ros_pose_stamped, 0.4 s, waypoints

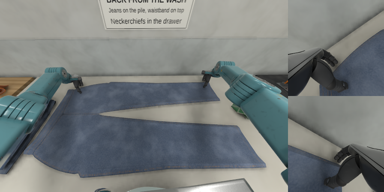R 683 -521 841, 0 0 -100, 90 -45 0, 63, tips 15 8 125, 21 86 125, 4 86 125. L 724 387 839, 0 0 -100, -98 -20 0, 64, tips 15 -8 125, 21 -86 126, 4 -86 125. Base. Head -6 48. Camera 158 -8 1332, 67 -7 -74, -11 -99 0
right_pose: {position: {x: 0.6833, y: -0.5207, z: 0.8411}, orientation: {x: 0.850, y: 0.526, z: 0.001, w: 0.002}}
right_gripper: {position: 0.0633}
right_thumb: {thumb_x: 0.0153, thumb_y: 0.0077, thumb_z: 0.1246}
right_index: {index_x: 0.0210, index_y: 0.0861, index_z: 0.1253}
right_middle: {middle_x: 0.0043, middle_y: 0.0860, middle_z: 0.1252}
left_pose: {position: {x: 0.7236, y: 0.3872, z: 0.8395}, orientation: {x: -0.776, y: 0.631, z: 0.000, w: 0.001}}
left_gripper: {position: 0.0636}
left_thumb: {thumb_x: 0.0154, thumb_y: -0.0076, thumb_z: 0.1248}
left_index: {index_x: 0.0208, index_y: -0.0861, index_z: 0.1257}
left_middle: {middle_x: 0.0043, middle_y: -0.0864, middle_z: 0.1253}
base: {forward: 0.0000, left: 0.0000, turn_left: 0.000}
head: {pan: -0.106, tilt: 0.837}

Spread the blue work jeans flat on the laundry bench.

right_pose: {position: {x: 0.6822, y: -0.5206, z: 0.8381}, orientation: {x: 0.850, y: 0.526, z: -0.001, w: 0.001}}
right_thumb: {thumb_x: 0.0153, thumb_y: 0.0085, thumb_z: 0.1246}
right_index: {index_x: 0.0218, index_y: 0.0863, index_z: 0.1253}
right_middle: {middle_x: 0.0043, middle_y: 0.0853, middle_z: 0.1252}
left_pose: {position: {x: 0.7238, y: 0.3869, z: 0.8372}, orientation: {x: -0.775, y: 0.631, z: -0.001, w: 0.001}}
left_gripper: {position: 0.0639}
left_thumb: {thumb_x: 0.0154, thumb_y: -0.0076, thumb_z: 0.1238}
left_index: {index_x: 0.0208, index_y: -0.0869, index_z: 0.1257}
left_middle: {middle_x: 0.0043, middle_y: -0.0859, middle_z: 0.1252}
base: {forward: -0.0002, left: 0.0001, turn_left: 0.000}
